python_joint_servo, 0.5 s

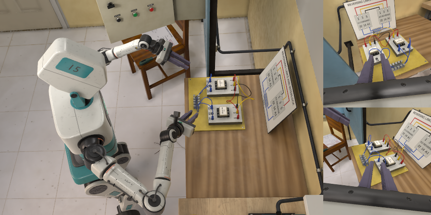R joints 77 60 -85 124 -132 38 41, 536 -99 219, 65 55 -53, 64 -77 -1, 21. L joints 34 41 -19 105 -120 63 -6, 618 202 219, 69 -49 -54, -58 -82 0, 21. Torso joints 361. Base. Camera 252 -933 1708, 9 53 -84, 94 -32 -11
right.servo_j([1.340, 1.046, -1.477, 2.161, -2.305, 0.662, 0.711])
right.gripper.move(0.021)
left.servo_j([0.596, 0.716, -0.336, 1.834, -2.089, 1.103, -0.111])
left.gripper.move(0.021)
torso.move(0.361)
base.move(0.000, 0.000, 0.000)

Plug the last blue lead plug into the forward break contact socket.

finish()
